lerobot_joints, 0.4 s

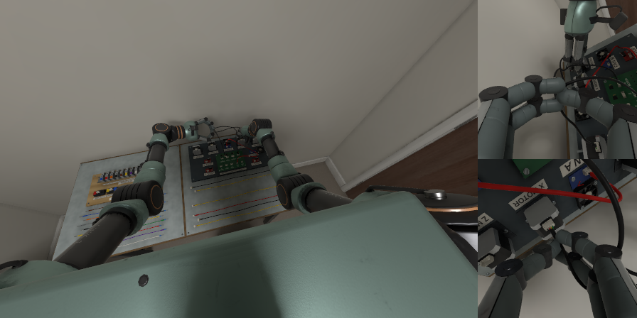R joints 26 -3 61 11 -54 -69, 680 -163 101, 53 21 -82, 30 86 41, 0, tips 0 -4 146, 12 6 148, -12 2 148. L joints 39 -4 40 70 -70 -45, 661 -12 217, 25 -91 -34, -80 1 -60, 0, tips 0 8 129, 12 -1 130, -12 0 130. Torso joints 889. Base. Camera 122 -15 812, 49 -11 -86, -22 -98 0
{"right_j1.pos": 26.0, "right_j2.pos": -3.0, "right_j3.pos": 60.9, "right_j4.pos": 11.3, "right_j5.pos": -54.3, "right_j6.pos": -68.6, "right_grip.pos": 0, "right_thumb_x.pos": 0.0, "right_thumb_y.pos": -3.6, "right_thumb_z.pos": 146.3, "right_index_x.pos": 11.5, "right_index_y.pos": 6.5, "right_index_z.pos": 148.0, "right_middle_x.pos": -11.5, "right_middle_y.pos": 2.2, "right_middle_z.pos": 147.5, "left_j1.pos": 39.1, "left_j2.pos": -3.6, "left_j3.pos": 40.0, "left_j4.pos": 69.9, "left_j5.pos": -69.6, "left_j6.pos": -44.7, "left_grip.pos": 0, "left_thumb_x.pos": 0.0, "left_thumb_y.pos": 7.9, "left_thumb_z.pos": 129.4, "left_index_x.pos": 11.5, "left_index_y.pos": -0.7, "left_index_z.pos": 130.4, "left_middle_x.pos": -11.5, "left_middle_y.pos": -0.4, "left_middle_z.pos": 130.4, "t1.pos": 888.6, "forward.pos": 0.0, "left.pos": 0.0, "turn_left.pos": 0.0}

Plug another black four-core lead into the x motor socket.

{"right_j1.pos": 25.8, "right_j2.pos": -2.9, "right_j3.pos": 61.7, "right_j4.pos": 11.4, "right_j5.pos": -54.8, "right_j6.pos": -68.5, "right_grip.pos": 0, "right_thumb_x.pos": 0.0, "right_thumb_y.pos": 3.1, "right_thumb_z.pos": 143.2, "right_index_x.pos": 11.5, "right_index_y.pos": -0.4, "right_index_z.pos": 144.8, "right_middle_x.pos": -11.5, "right_middle_y.pos": -3.2, "right_middle_z.pos": 144.9, "left_j1.pos": 39.0, "left_j2.pos": -3.6, "left_j3.pos": 40.4, "left_j4.pos": 69.9, "left_j5.pos": -69.6, "left_j6.pos": -44.6, "left_grip.pos": 0, "left_thumb_x.pos": 0.0, "left_thumb_y.pos": -6.3, "left_thumb_z.pos": 118.8, "left_index_x.pos": 11.5, "left_index_y.pos": 11.9, "left_index_z.pos": 121.3, "left_middle_x.pos": -11.5, "left_middle_y.pos": 11.5, "left_middle_z.pos": 121.9, "t1.pos": 888.7, "forward.pos": -0.2, "left.pos": -0.2, "turn_left.pos": 0.0}
